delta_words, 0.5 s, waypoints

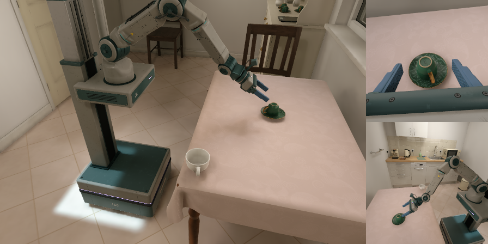R 380 554 993, 82 54 -20, -24 0 -97, 89. Camera 667, 0 58 81, 100 1 0

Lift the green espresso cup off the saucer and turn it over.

R right 4 down 9 near 3 tipaway 0 close 4
